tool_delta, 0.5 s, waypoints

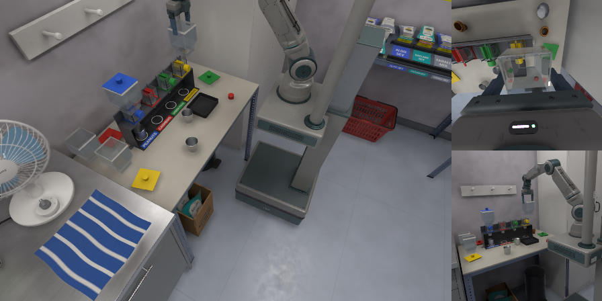R -199 580 1133, 0 100 0, 48 0 88, 92. Base. Camera 940, 0 80 60, 100 0 0

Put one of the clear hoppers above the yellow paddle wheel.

R522463520500501498494 B500500500
